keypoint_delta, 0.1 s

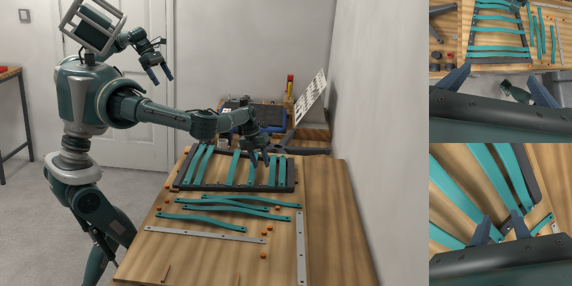R 203 748 1599, 32 94 -11, 82 -34 -46, 40. L -196 481 1819, 53 80 -28, -39 -7 -92, 110. Base. Camera 1641, 1 38 92, 100 -3 0

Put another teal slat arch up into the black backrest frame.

R489499461494501506484506489 L500500500 B500500500
